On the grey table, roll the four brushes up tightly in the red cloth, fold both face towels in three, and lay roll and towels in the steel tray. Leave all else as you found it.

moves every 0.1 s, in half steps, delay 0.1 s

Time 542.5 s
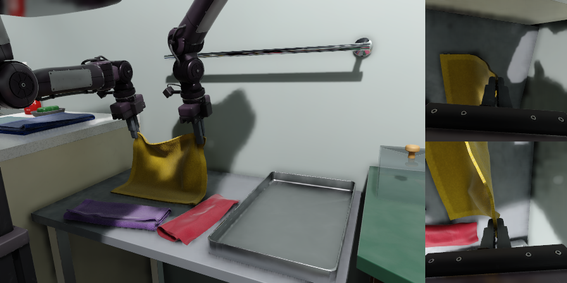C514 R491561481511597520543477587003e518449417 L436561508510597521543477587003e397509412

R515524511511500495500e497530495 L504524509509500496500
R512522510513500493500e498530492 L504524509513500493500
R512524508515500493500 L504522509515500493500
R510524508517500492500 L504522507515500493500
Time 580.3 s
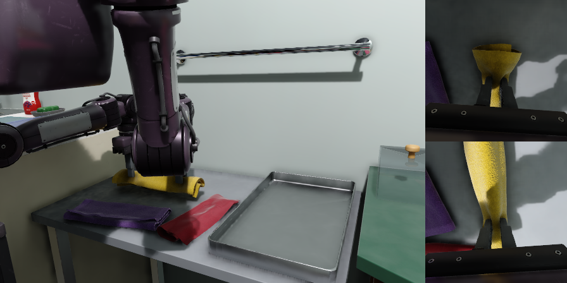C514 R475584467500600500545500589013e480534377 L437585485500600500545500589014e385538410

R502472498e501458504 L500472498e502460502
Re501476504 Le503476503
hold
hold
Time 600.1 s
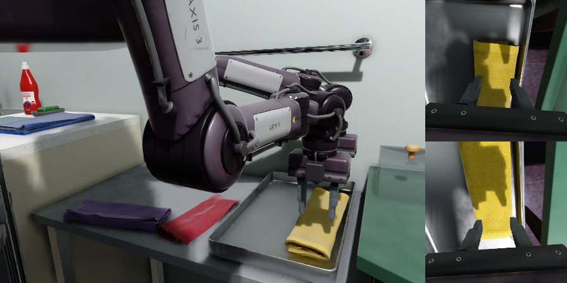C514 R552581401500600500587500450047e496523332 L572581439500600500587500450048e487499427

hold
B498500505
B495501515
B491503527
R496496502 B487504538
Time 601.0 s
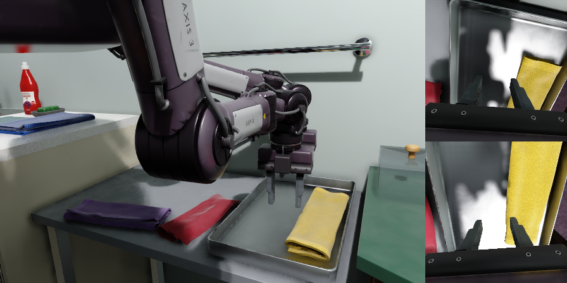C514 R536581416500600500593500465047e491523339 L550581456500600500594500465048e466499431

B474506575
B474506576
B474505575
B475505573
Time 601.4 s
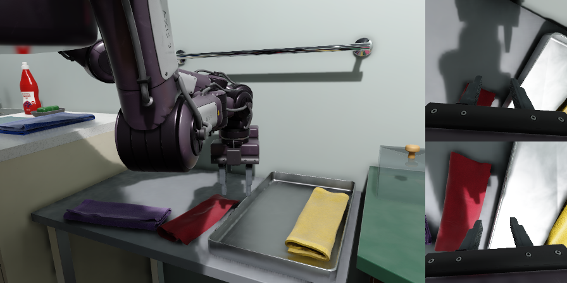C514 R509581432500600500599500486047e483523347 L513581474500600500599500487048e439499431

B477505569
B479505562
B481504554
B485504544
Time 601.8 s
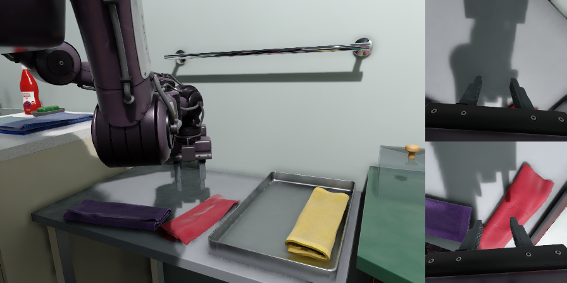C514 R485581440500600500600500505047e474523353 L481581483500600500600500505048e413499425

B489503534
B493502522
B496501510
hold
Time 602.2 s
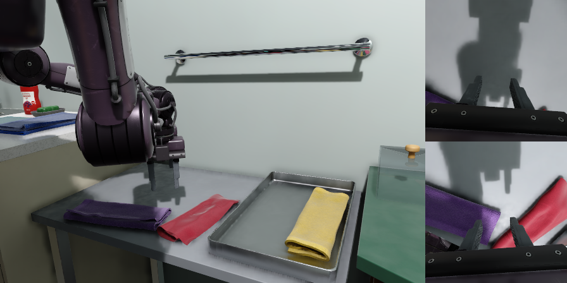C514 R467581443500600500598500518047e469523355 L458581485500600500598500518048e401498420

hold
hold
hold
hold
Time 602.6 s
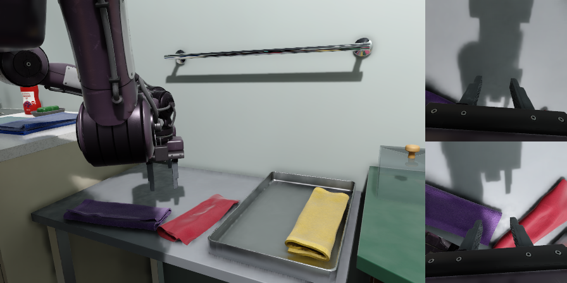C514 R467581443500600500598500518047e469523355 L458581485500600500598500519048e400498420

R495496489500488500496 L477496476500488500496
R490496479500476500500 L457496459500476500500e451568455
R485496474500470500500 L444498448500470500500e445568444
R485496476500466500500 L442496448500466500500
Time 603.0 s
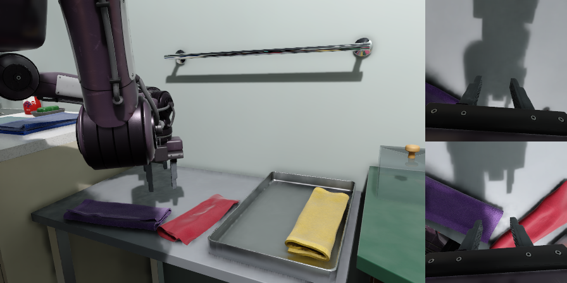C514 R466581442499600500597501524047e469524352 L455581482500600500597500525048e394507414

R487498477500466500500 L444498448500466500500
R488498479500466500500 L446498450500466500500
R490498481500466500500 L450500453500466500500
R490498483500466500500 L455500457500466502500
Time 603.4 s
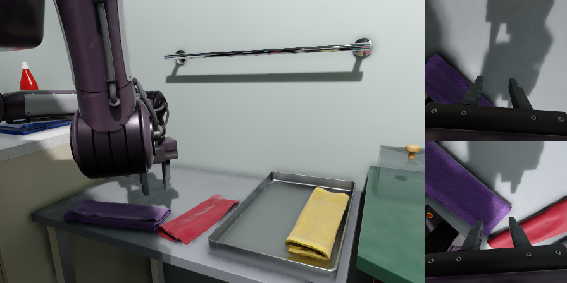C514 R463580437500600500588500548043e470525347 L442580471501600501588499548044e384519400

R490500487500464500500 L457500459498464502500
R491500491502464500500 L461500462498464500500
R493498495502470500500 L466500466500470500500
R494500497500474500500 L468500467500474500500
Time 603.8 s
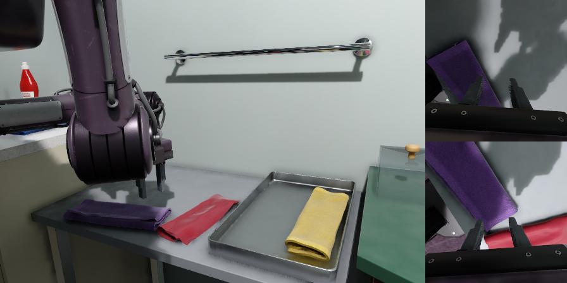C514 R461580434500600500569500572043e470525344 L432580461500600500569500572044e377523389

R494502501500476500500 L470502467500476500500
R492504501500478500500 L470504469500478500500
R492504501500478500500 L472504471500478500500
R490504503500478500500 L475506473500478502500
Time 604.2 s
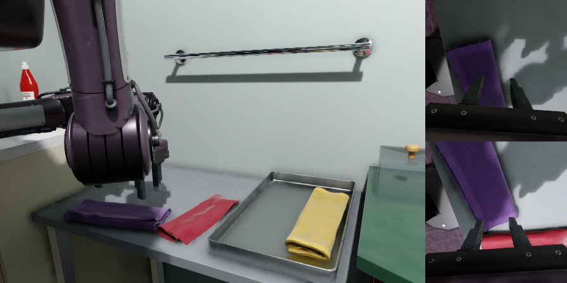C514 R459581434500600500555500584043e470525344 L425581455501600500555499584044e371525381

R490506503500478500500 L477506474500478502500
R488508503500478500500 L479508476500478500500
R488508503500478500500 L483508478500478500500
R488508503502478500500 L486510482500478500500
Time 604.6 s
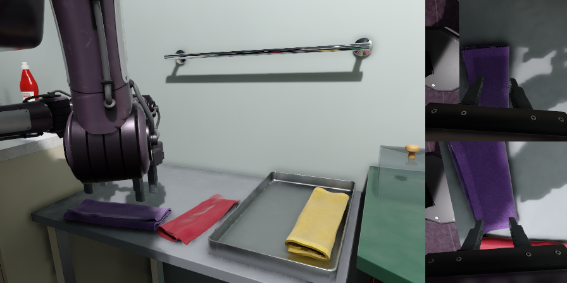C514 R457583435500600500540500592043e469525345 L420583449500600500540500592044e367526375

R490506503502484500500 L490506487500484500500
R496502500 L495502493
R500498500500498500500
hold
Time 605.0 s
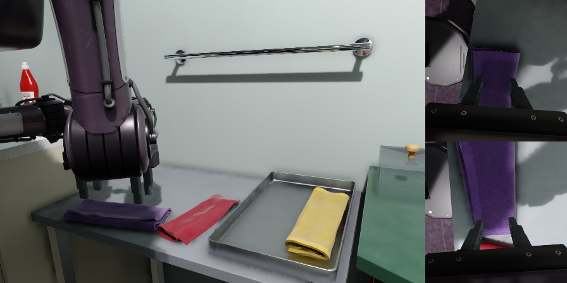C514 R455584436500600500529500596043e469525346 L418584447500600500529500596044e365526373

hold
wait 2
L502498498
hold
hold
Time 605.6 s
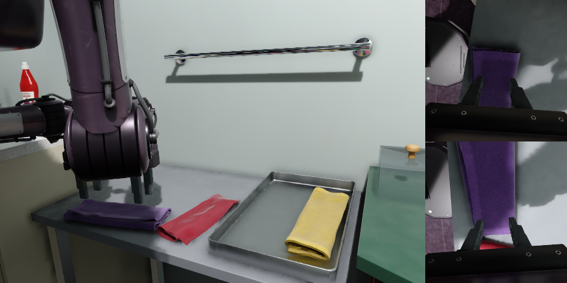C514 R455584436500600500528500596043e469525346 L418584447500600500529500596044e365526373

R500500498500500500506 L500502498500500500506
R500510496 L500510498
R499520494 L500520496
R499524494 L499524494500498500500
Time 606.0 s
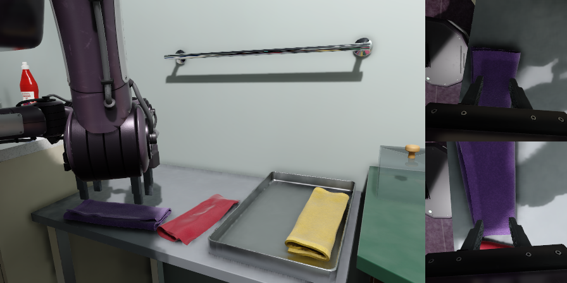C514 R455585436500600500528500596043e469525346 L418585447500600500529500596044e365526373

R499524494 L499524494
R499524494 L500524496
R499524494 L500522496
R500512496 L500514496
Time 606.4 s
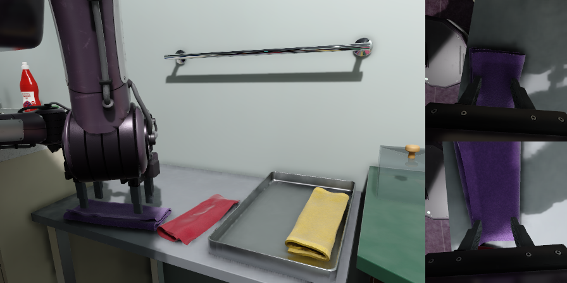C514 R455591435500600500528500596049e468525346 L418591446500600500528500596050e365526373

hold
R500498498
R500500498
hold
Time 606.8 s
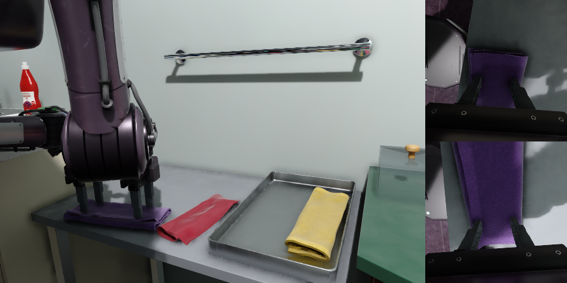C514 R455592434500600500528500596049e468525345 L418593446500600500528500596050e365526373

R500504500 L500502498
R500508500 L500506498
R500508498 L498508498
R500508498 L498508498
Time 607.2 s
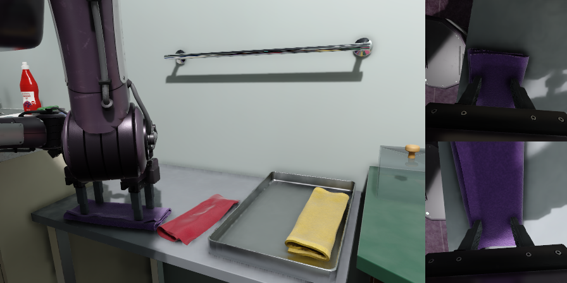C514 R455594434500600500528500596049e468525346 L418594445500600500528500596050e365526373

R500510498 L500508498
hold
L500502498
hold
hold
